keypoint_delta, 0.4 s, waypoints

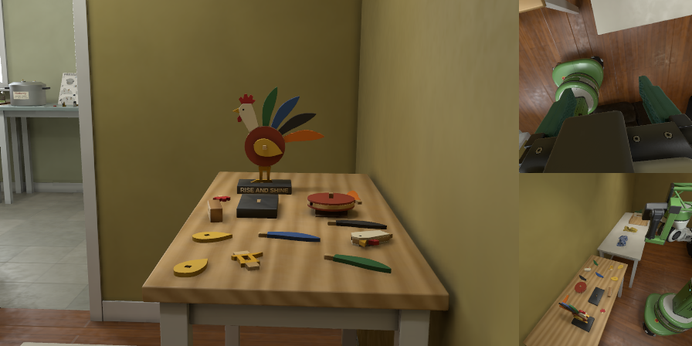R -384 21 736, 0 100 0, -6 0 -100, 94. Base. Camera 1175, 0 19 98, 100 0 0

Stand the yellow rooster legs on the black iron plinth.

R595547527498499462501500542 B500500500
